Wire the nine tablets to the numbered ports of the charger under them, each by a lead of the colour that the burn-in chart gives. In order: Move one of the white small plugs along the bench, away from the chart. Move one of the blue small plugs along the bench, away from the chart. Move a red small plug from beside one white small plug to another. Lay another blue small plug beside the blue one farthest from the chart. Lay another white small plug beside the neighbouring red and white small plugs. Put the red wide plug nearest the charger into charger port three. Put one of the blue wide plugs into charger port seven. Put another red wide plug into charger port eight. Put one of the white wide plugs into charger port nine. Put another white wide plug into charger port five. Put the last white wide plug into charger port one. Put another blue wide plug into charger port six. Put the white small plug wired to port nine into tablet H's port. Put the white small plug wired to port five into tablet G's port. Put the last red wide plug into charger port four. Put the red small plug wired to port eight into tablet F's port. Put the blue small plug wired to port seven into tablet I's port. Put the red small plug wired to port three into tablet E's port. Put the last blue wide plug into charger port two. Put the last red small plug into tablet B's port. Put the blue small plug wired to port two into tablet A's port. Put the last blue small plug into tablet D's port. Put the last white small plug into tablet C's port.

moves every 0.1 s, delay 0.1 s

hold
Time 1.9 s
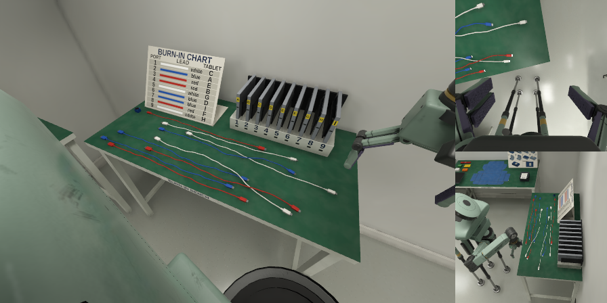C546 R570565301500600500577500436120e584537218 E539546

Re504505503
Re509512507
hold
hold
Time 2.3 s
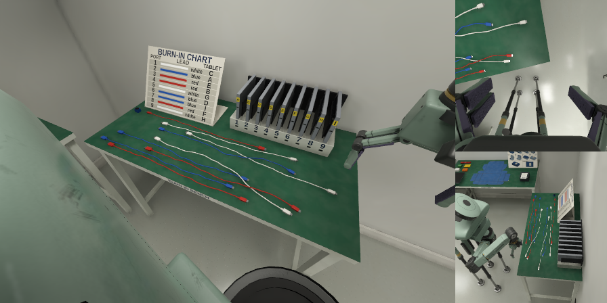C546 R570565301500600500577500436120e586540219 E539546

hold
B500501501
B500505502
B500510505
B500516508
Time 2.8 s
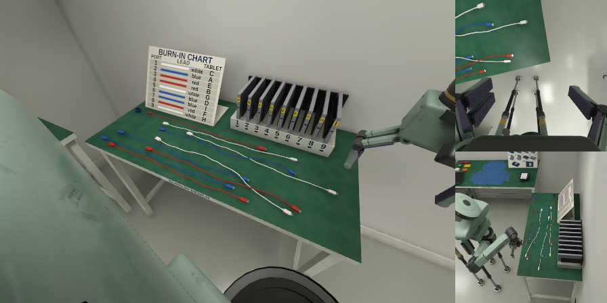C546 R569565301500600500577500436120e586540220 E539546

B501521512
B501526514
B500530516
B500534518
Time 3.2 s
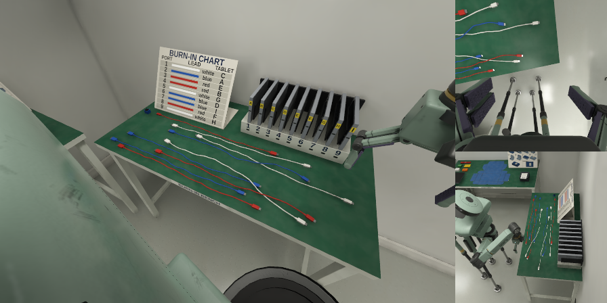C546 R570565301500600500577500436120e586540220 E539546

B500536519
B501539520
B501540521
B500541522
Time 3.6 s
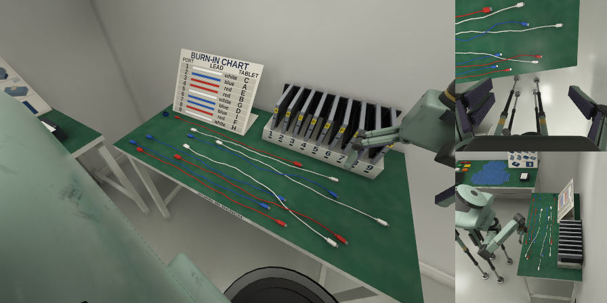C546 R570565301500600500577500436120e586540220 E539546

B500542523
B500541522
B500539521
B501537520
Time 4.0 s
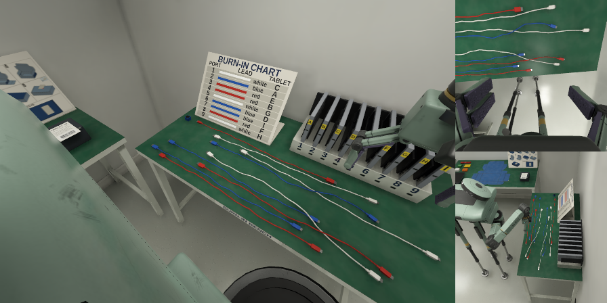C546 R570565301500600500577500436120e586540220 E539546

B501535519
B500530516
B500526514
B500521511
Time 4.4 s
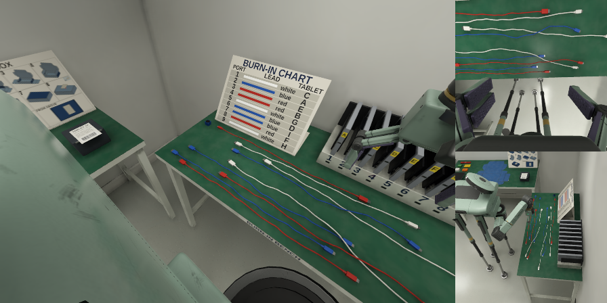C546 R570565301500600500577500436120e586540220 E539546

B501516509
B501511506
B500506503
hold
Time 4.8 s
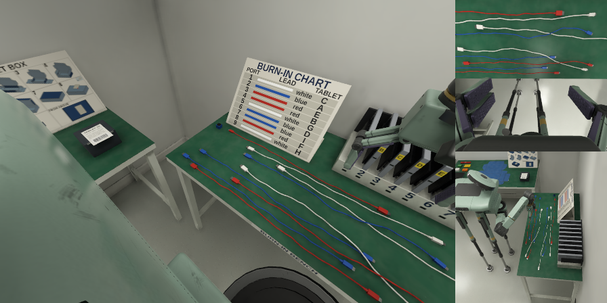C546 R570565301500600500577500436120e586540220 E539546

hold
hold
hold
hold
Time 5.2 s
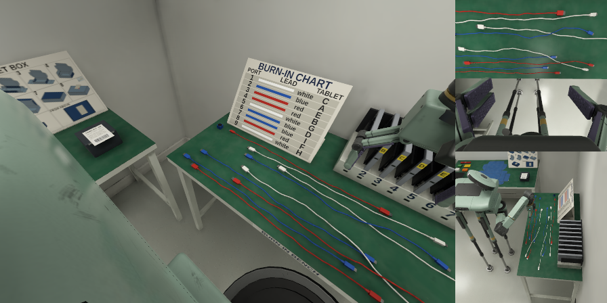C546 R570565301500600500577500436120e586540220 E539546

hold
E497500
E479498
E449496
E416493
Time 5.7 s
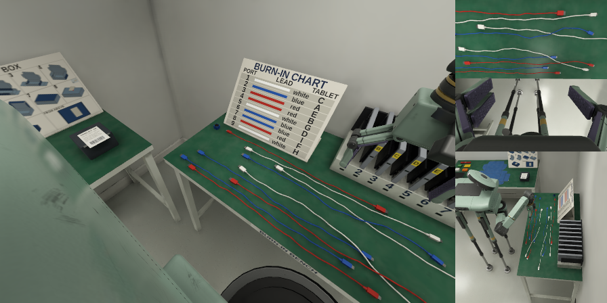C546 R567565304500600500580500440120e587540224 E537546

E392492
E385491
E397492
E427495
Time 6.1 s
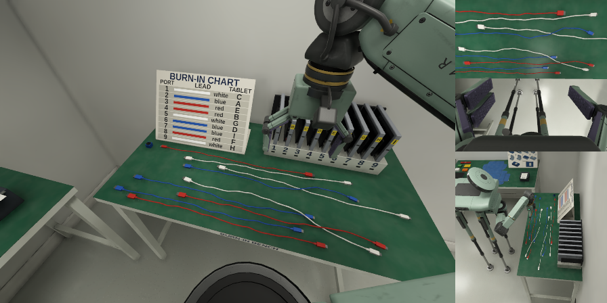C544 R536566324500600500597500474120e585540258 E515544

hold
hold
hold
hold
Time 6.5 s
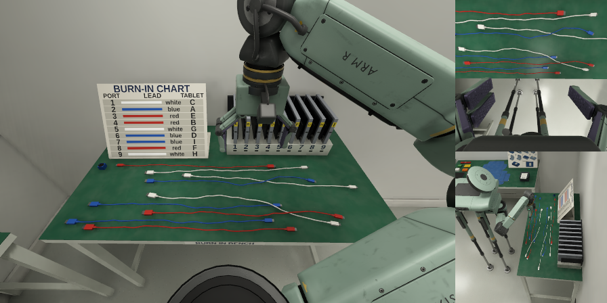C543 R513566331500600500600500499120e577541278 E500543

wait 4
R499501499499500501500
R497502497498501502500
R495503495498503503500
R493504493497504505500
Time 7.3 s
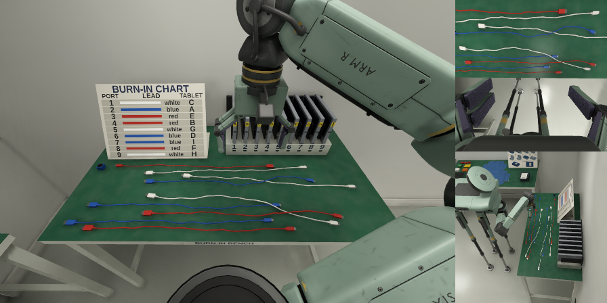C543 R512566330498600499600502499120e577541279 E500543

R492505491495504507500e503503495
R490505489493505508500e503502494
R487505486492506509500e503504494
R485505484490508511500e504506494
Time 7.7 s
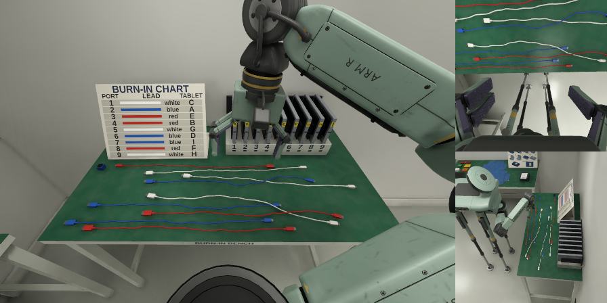C543 R508568326489599492599510492120e578542277 E500543

R483504483489509512500e505507493
R482501482487510513500e506508492
R480499480485511514500e506509491
R478495478483513515500e506510490
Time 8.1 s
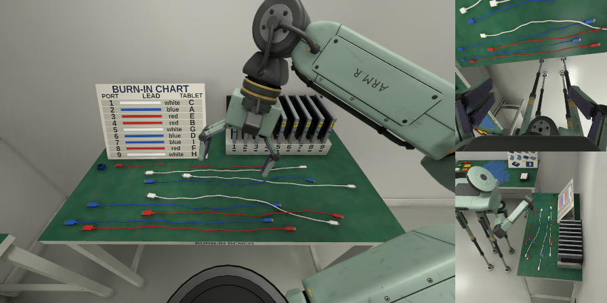C543 R501570319470593479594525476120e580545274 E500543

R477491478481514515500e506510489
R477486479478515516500e507512488
R478481481476516517500e507514488
R479476483473516517500e507514487
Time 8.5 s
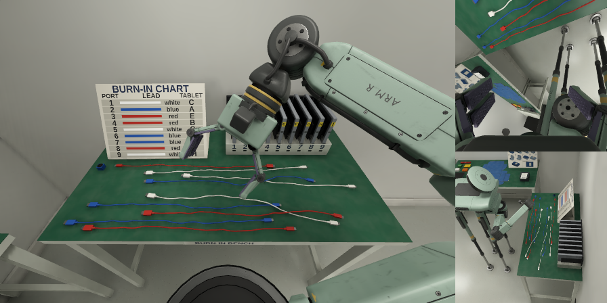C543 R491566309445575464579534449120e583549269 E500543

R480469485470517518500e506514485
R483464490467517518500e506515484
R487459495463516518500e506515483
R492456501460515519500e506517482
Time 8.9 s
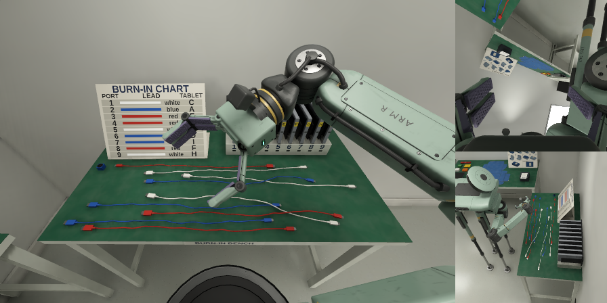C543 R482553303420540456555521419120e585554262 E500543

R499454508459514519500e505518482
R507453516457512519500e505519481
R514455523454510520500e503518481
R521459530451507521500e503518479
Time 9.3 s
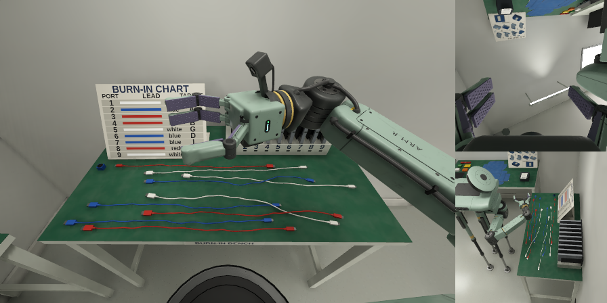C543 R481533306407490466536478409120e587561254 E500543

R529464536449504523500e502519479
R537471541448502525500e501521477
R542482544448499526500e500522476
R545493546449496528500e499519476
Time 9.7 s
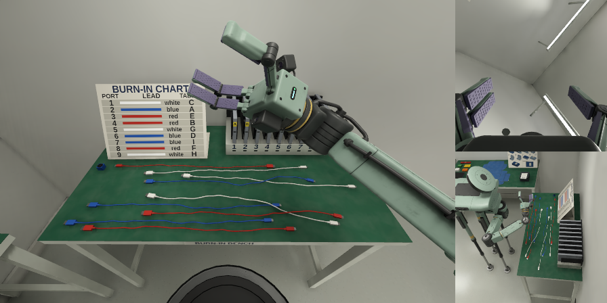C543 R493517321417445498546432443120e588568245 E500543

R544502547448494529500e497516477
R533507544449493525500e497508475
R510504530457496512500e495496478
R487498517467500498500e495483482
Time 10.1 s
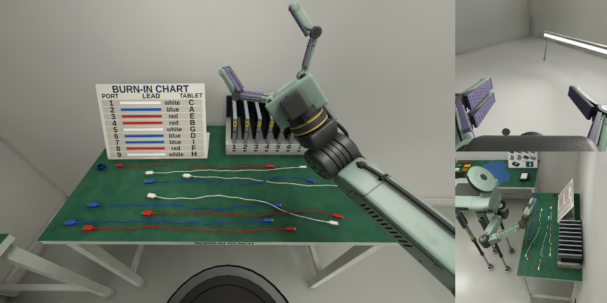C543 R510517341441432542576436503120e587574235 E500543

R475496507475504490500e494474485
R472499502477506487500e493471486
R477504499478508488500e492473487
R486511500477510491500e492476488
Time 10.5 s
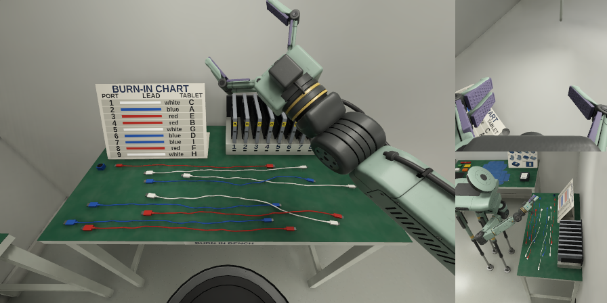C543 R503516346438457566573437527120e585564229 E500543

R497522502474511494500e492481489
R510531503473513498500e494490490
R516540499471513501500e496497491
R520547496468512503500e497499493
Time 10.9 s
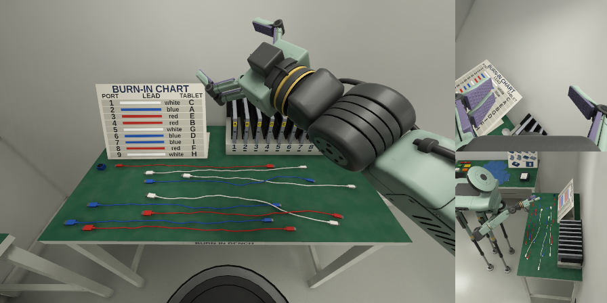C543 R500525346449496586571443540120e582557224 E500543

R519552493466511506500e499499497
R519557492463513511500e502501506
R519558494462516516500e506503515
R519555497463518518500e508503522
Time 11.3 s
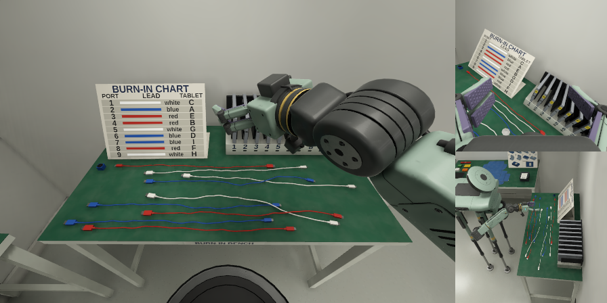C543 R509547343463536585584475548120e581558223 E500543

R517550498466519517500e506499525
R515546498469520514500e507500525
R514542496471521512500e506500525
R513538494473521510500e505500523
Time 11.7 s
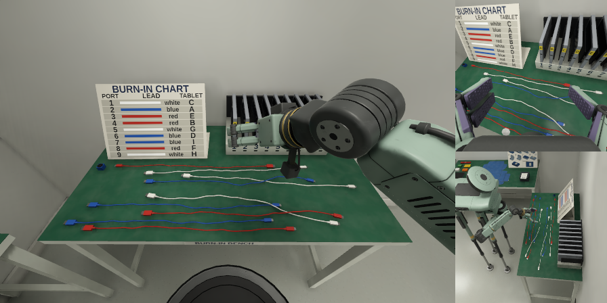C543 R516570342470568567595518523120e585560232 E500543

R512535493475521507500e505501523
R511533492477521505500e504502523
R511529491479520503500e503501520
R511527489480519501500e502501521
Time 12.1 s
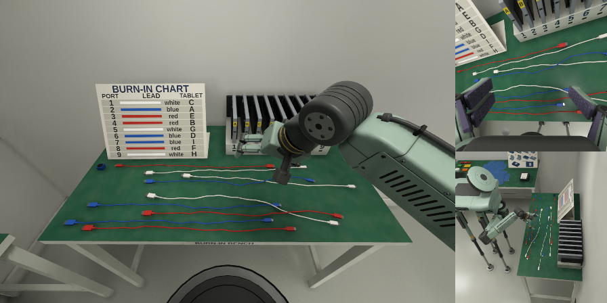C543 R522586339478586546593532483120e587561242 E500543

R510524489482518500500e501501520
R509520490484517499500e502502516
R509517490486516498500e501502515
R508515491487514497500e501500514
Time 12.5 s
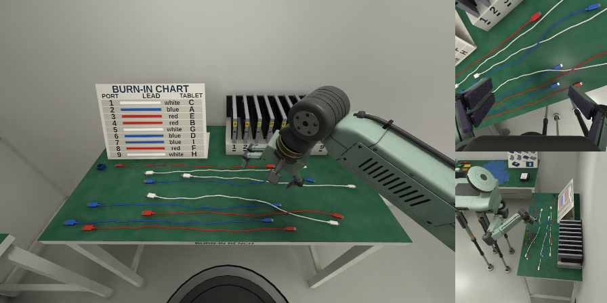C543 R526597334487596525583524449120e588563250 E500543

R508513491489513497500e499499513
R507510492490511497500e500501511
R506508493492509497500e500502510
R505507494493508497500e500502509
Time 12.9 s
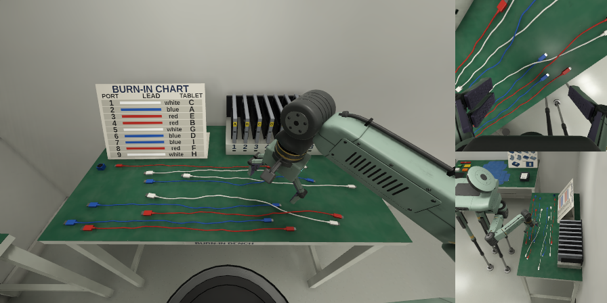C543 R529602330494599511573512432120e588563255 E500543

R504506495494507497500e500500507
R503504496496505498500e500500504
R502502498497503498500e501500503
R501502499498502499500
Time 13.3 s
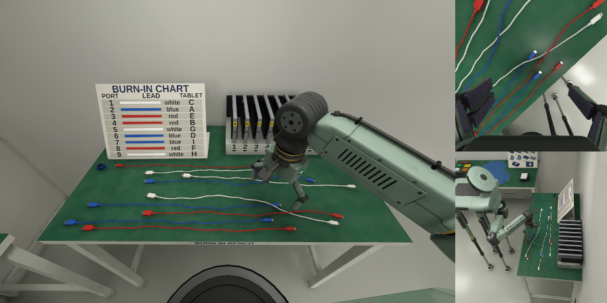C543 R532605328499600501564502423120e588564258 E500543

hold
hold
hold
R513502497500507500460e499488481
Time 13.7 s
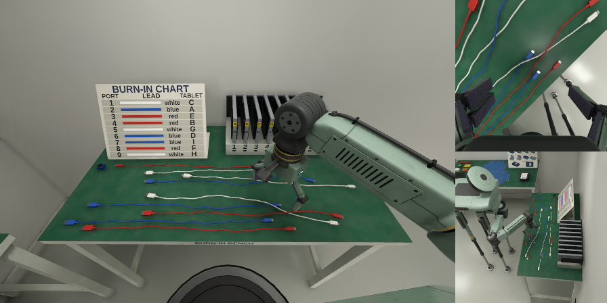C543 R532606328500600500562500422120e588564259 E500543

R528505495500515500460e499485466
R542507492501522500460e498495462
R549509491501526500460e498504461
R555510490500529500460e497506463
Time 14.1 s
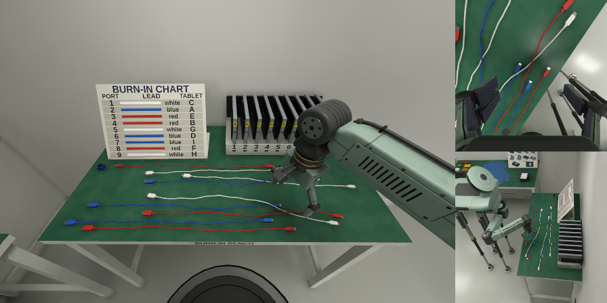C543 R546608325500600500541500409103e587560248 E500543

R556510490500530499460e496505468
R553513490500528499460e496505474
R549517491500526499460e497508479
R537521494500520499460e498508486
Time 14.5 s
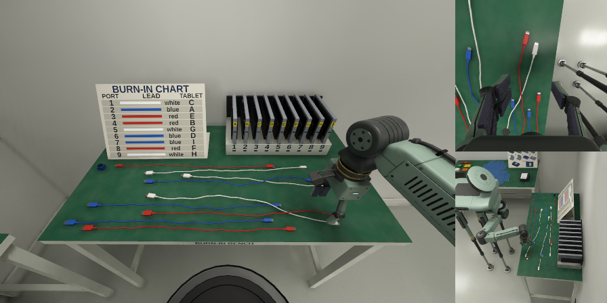C543 R569614321500600500498500400067e586563233 E500543

R525525496500514499467
R512524498500507499500
R503519500
R500511500
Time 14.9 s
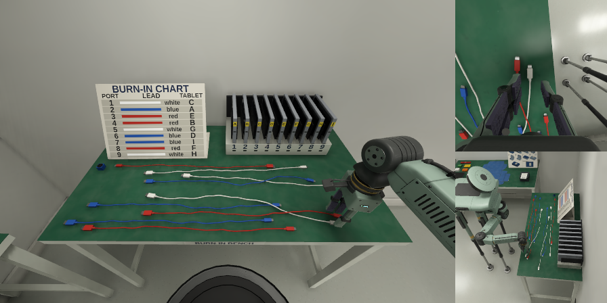C543 R579624319500600500480500402030e585568229 E500543

hold
hold
hold
R499505500500499500490
R499510500
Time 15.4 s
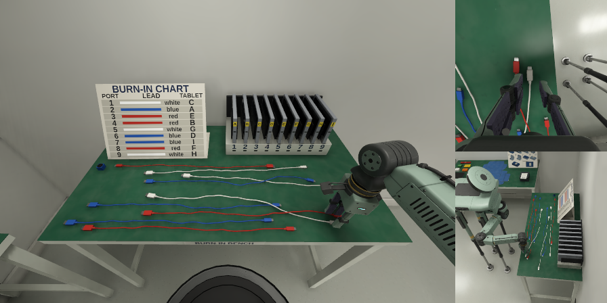C543 R579625319501600500481500402029e585569229 E500543

R499513500500499501500
R500512500
R500510500
R500508500
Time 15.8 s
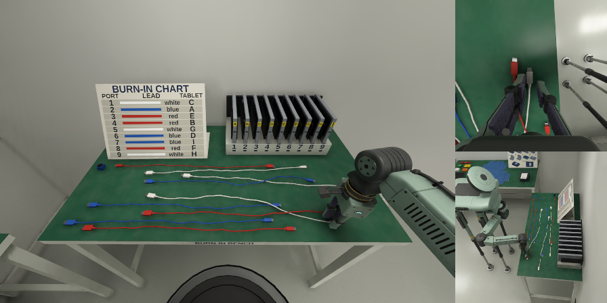C543 R578630319500600500482500402019e586572229 E500543

R500506500
R500503500
R500501500
hold
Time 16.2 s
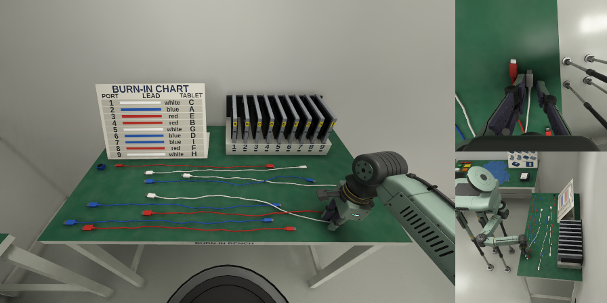C543 R578633319500600500482500402019e586574229 E500543

hold
R500500500500500500490
R500500500500500500490
R500500500500500500482
hold
